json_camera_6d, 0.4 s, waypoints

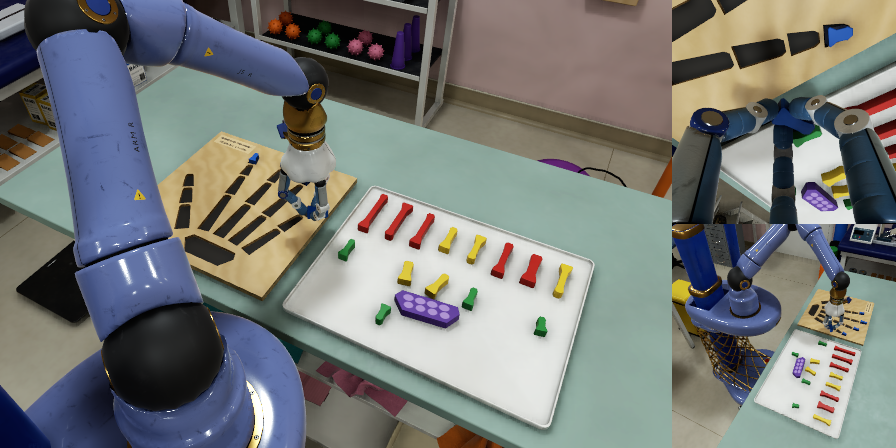R -44 -29 974, 1 71 71, 100 -2 0, 13, tips 0 -14 146, 13 7 147, -13 7 147. Base. Camera 741, -1 -71 -71
{"arm": {"position": [-0.044, -0.029, 0.974], "rotation": [-0.009, -0.707, 0.707, 1.000, -0.016, -0.004], "gripper": 0.013, "thumb": [0.000, -0.014, 0.146], "index": [0.013, 0.007, 0.147], "middle": [-0.013, 0.007, 0.147]}, "base": [0.000, 0.000, 0.000]}

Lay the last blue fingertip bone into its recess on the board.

{"arm": {"position": [-0.153, -0.070, 1.015], "rotation": [-0.642, -0.539, 0.545, 0.767, -0.455, 0.453], "gripper": 0.000, "thumb": [0.000, -0.012, 0.145], "index": [0.007, 0.004, 0.145], "middle": [-0.007, 0.004, 0.144]}, "base": [0.000, 0.000, 0.000]}
